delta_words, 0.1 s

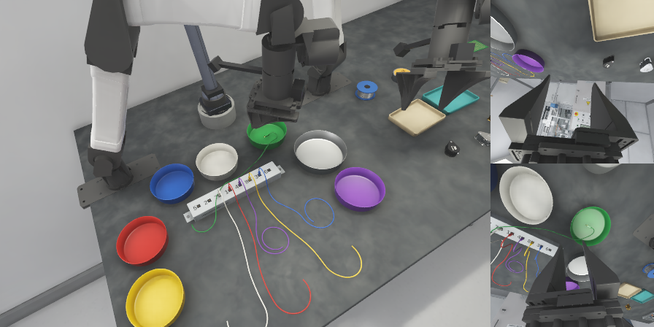R -15 430 467, -3 100 8, 31 -6 95, 35. L 336 426 468, -6 83 -56, 100 8 1, 75. Camera 539, -7 78 62, 100 9 0

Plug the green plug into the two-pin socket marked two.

R right 13 down 10 away 14 tipnear 2 ccw 15 tipleft 1
